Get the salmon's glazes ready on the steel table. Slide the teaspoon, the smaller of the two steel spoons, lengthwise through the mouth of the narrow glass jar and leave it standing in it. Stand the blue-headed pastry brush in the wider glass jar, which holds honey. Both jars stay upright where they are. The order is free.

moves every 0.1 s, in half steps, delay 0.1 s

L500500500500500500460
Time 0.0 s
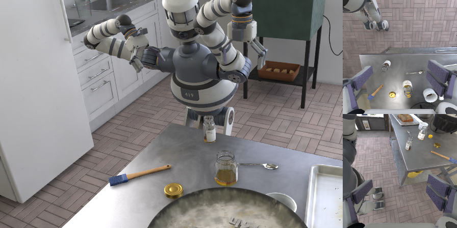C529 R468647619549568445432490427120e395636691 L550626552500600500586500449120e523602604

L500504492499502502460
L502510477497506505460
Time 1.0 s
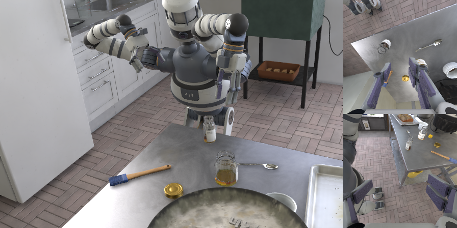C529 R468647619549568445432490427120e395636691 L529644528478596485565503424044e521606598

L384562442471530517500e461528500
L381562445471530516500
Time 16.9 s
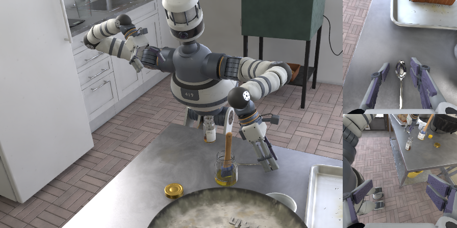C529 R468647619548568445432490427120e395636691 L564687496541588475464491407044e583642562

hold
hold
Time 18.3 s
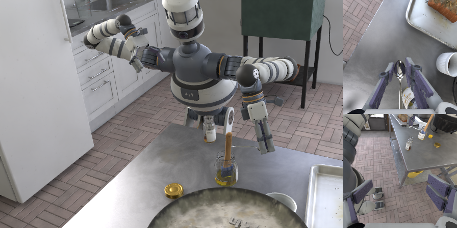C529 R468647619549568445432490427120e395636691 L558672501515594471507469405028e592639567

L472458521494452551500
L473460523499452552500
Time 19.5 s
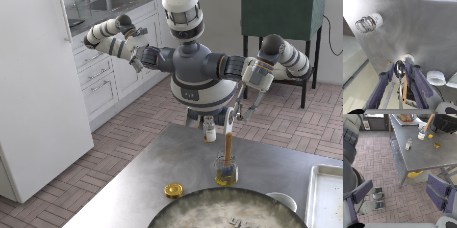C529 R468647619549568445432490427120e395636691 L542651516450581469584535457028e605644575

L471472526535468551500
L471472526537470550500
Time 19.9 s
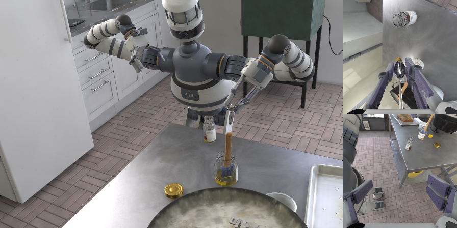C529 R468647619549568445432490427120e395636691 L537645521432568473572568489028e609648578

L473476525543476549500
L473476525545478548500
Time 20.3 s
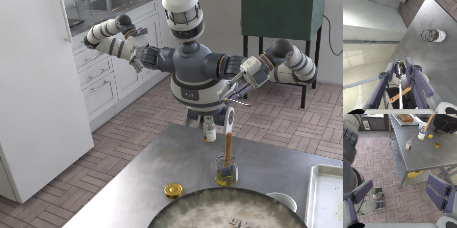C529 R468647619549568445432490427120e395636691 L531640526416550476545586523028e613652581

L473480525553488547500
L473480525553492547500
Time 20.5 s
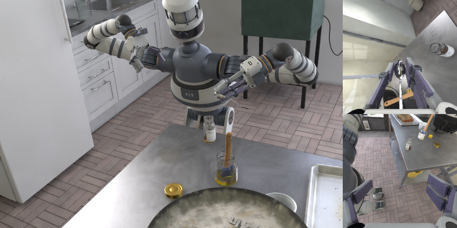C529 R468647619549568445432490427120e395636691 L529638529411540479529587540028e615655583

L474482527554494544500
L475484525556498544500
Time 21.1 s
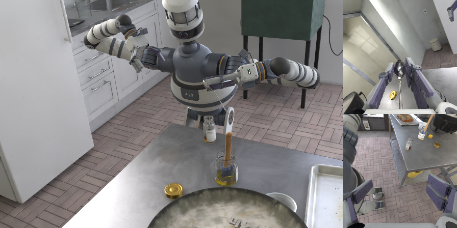C529 R468647619549568445432490427120e395636691 L521632536401507489495554584028e618660587

L481498521552512536500
L484502517547514530500
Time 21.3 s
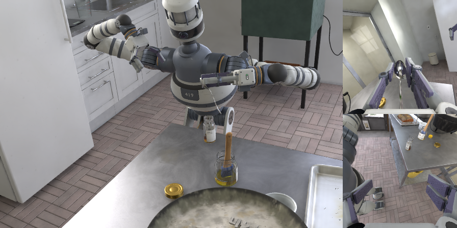C529 R468647619549568445432490427120e395636691 L519632539400496493492535593028e619662587

L489504513539514525500
L490506509532512519500
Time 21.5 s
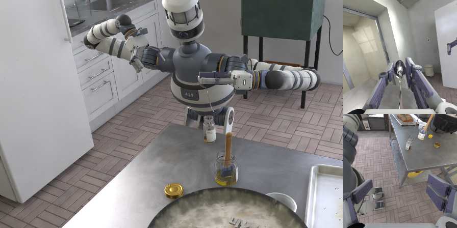C529 R468647619549568445432490427120e395636691 L517632540401486496493518598028e619663588

L494512508519508512500
L495516505508504506500
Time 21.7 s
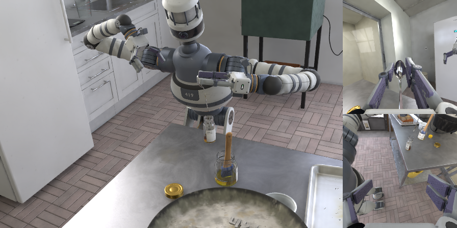C529 R468647619549568445432490427120e395636691 L516632541402479498497504600028e619663588

L499514502
hold
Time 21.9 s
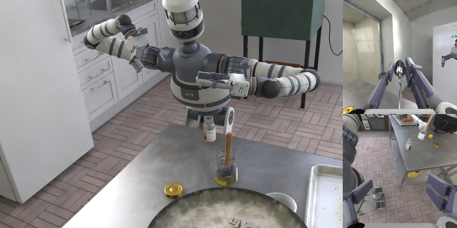C529 R468647619549568445432490427120e395636691 L516634542403477499498502600028e619663588

hold
hold
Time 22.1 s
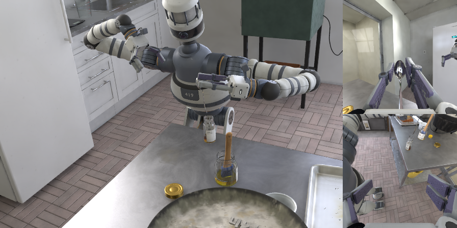C529 R468647619549568445432490427120e395636691 L516635542403477498498502600028e619664588

L500508502
L500514502
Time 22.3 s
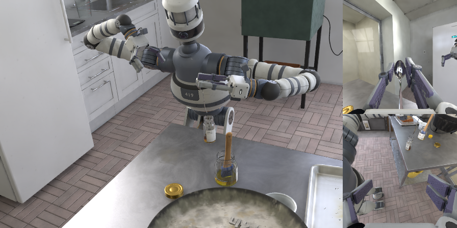C529 R468647619549568445432490427120e395636691 L516635542403477499498503600028e619664588

L502518501
L502518500
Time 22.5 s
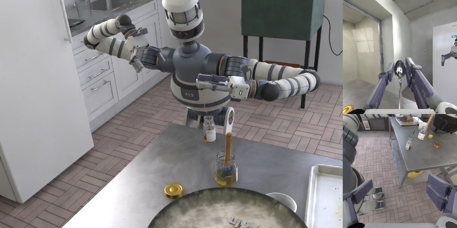C529 R468647619549568445432490427120e395636691 L516636542403477498498503600028e619664589

L502520500
L504524499
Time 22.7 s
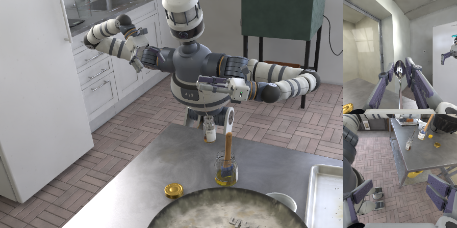C529 R468647619549568445432490427120e395636691 L516638542403477499498503600028e620664589

L504530501
L506534500
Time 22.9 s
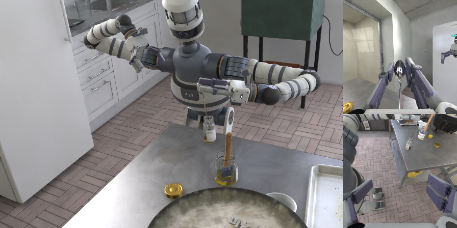C529 R468647619549568445432490427120e395636691 L516640542403477498498503600028e620665590

L506540500500502498500
L508546500
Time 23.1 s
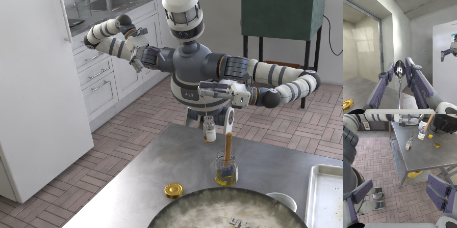C529 R468647619549568445432490427120e395636691 L517644542403477499498503600028e620666591

L508550500
L506550500
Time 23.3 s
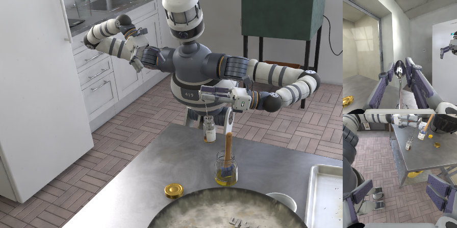C529 R468647619549568445432490427120e395636691 L518648542403477499498503600028e621667591

L506548500
L506542499
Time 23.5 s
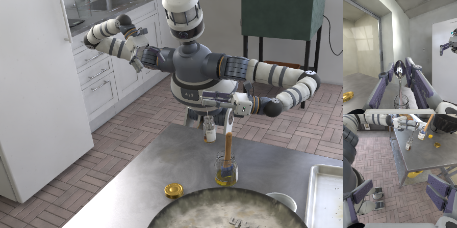C529 R468647619549568445432490427120e395636691 L518653542403477499498503600028e621667592

L506536499
L504528499
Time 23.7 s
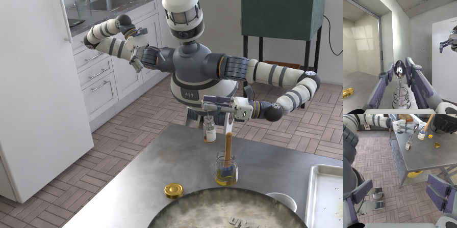C529 R468647619549568445432490427120e395636691 L519657542403477499498503600028e621668592

L502520500
L502514500
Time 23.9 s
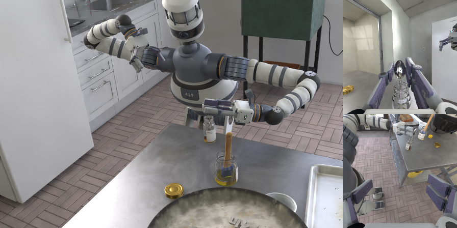C529 R468647619549568445432490427120e395636691 L520661542403477499498503600028e621668592

hold
hold
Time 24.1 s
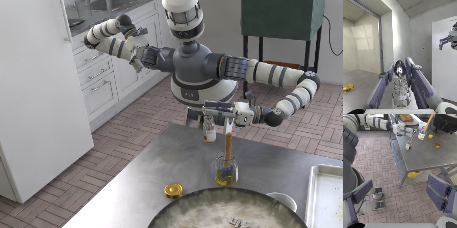C529 R468647619549568445432490427120e395636691 L520662542403477499498503600028e621668592

hold
L498500500500500500526
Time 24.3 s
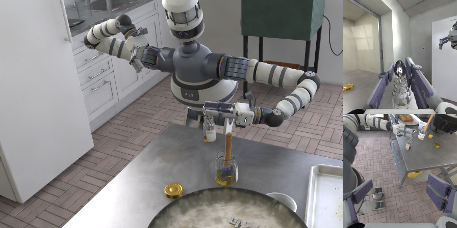C529 R468647619549568445432490427120e395636691 L520662542403477499499503600028e621668592

L500498502
L511488501
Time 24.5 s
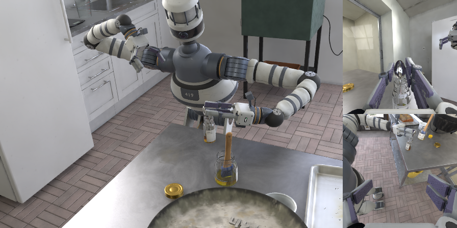C529 R468647619549568445432490427120e395636691 L520662542403477499499503600028e621668592

L523474500e510500516
L541454500
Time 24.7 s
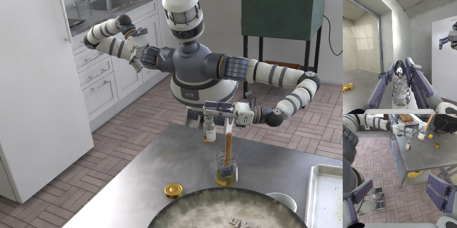C529 R468647619549568445432490427120e395636691 L520661542403477499499503600032e622668593

L556440500501496498500
L576432497505484486500
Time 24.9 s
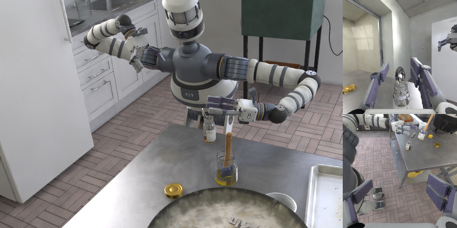C529 R468647619549568445432490427120e395636691 L525656542403478499498503600054e624669597

L591434492508470475500
L592440489509464471500
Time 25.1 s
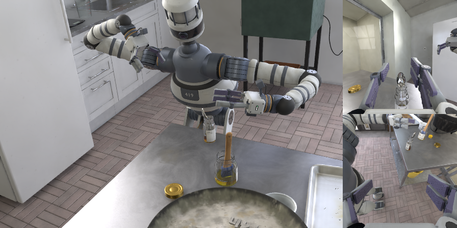C529 R468647619549568445432490427120e395636691 L533649542402484492492501600054e627670605

L583446487509464471500
L564456490508470475500
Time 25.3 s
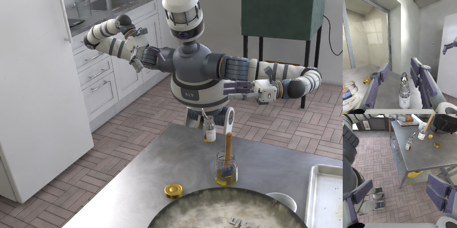C529 R468647619549568445432490427120e395636691 L540644541402492482482500598054e628669608

L548462492507474480500
L530470495505482486500
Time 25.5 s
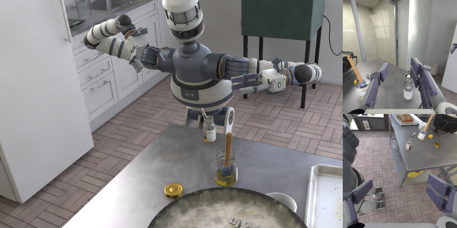C529 R468647619549568445432490427120e395636691 L547640540404502471471500596054e629666612

L516478498502488491500
L506488499
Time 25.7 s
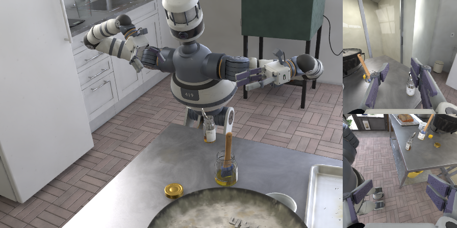C529 R468647619549568445432490427120e395636691 L551637539407508465464500593054e629664614

hold
hold
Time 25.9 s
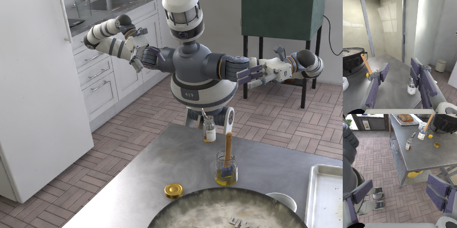C529 R468647619549568445432490427120e395636691 L552635539408510462462500593054e629663614

hold
hold
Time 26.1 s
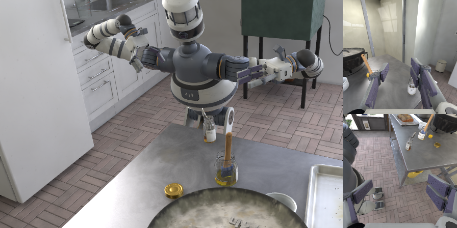C529 R468647619549568445432490427120e395636691 L552635539408510462462500593054e629663614

hold
hold
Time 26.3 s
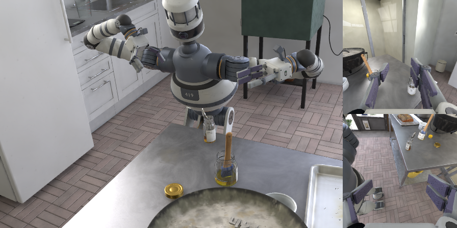C529 R468647619549568445432490427120e395636691 L552635539408509462462500593054e629663614

hold
hold
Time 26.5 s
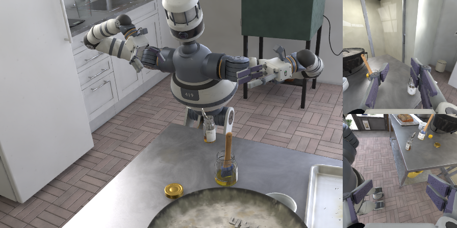C529 R468647619549568445432490427120e395636691 L552635539408509462462500593054e629663614

hold
hold
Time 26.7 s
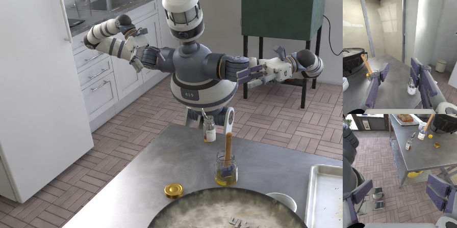C529 R468647619549568445432490427120e395636691 L552635539408509462462500593054e629663614

hold
hold
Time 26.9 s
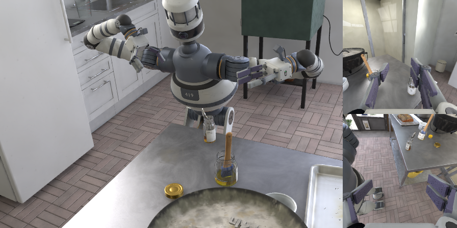C529 R468647619549568445432490427120e395636691 L552635539408509462462500593054e629663614

hold
hold
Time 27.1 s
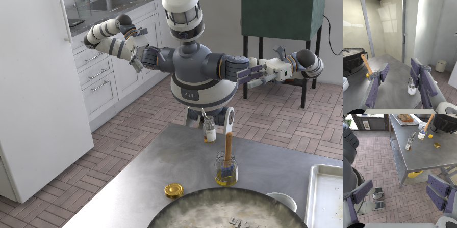C529 R468647619549568445432490427120e395636691 L552635539408509462462500593054e629663614

hold
hold
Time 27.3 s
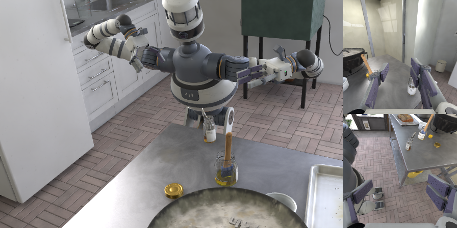C529 R468647619549568445432490427120e395636691 L552635539408509462462500593054e629663614

done
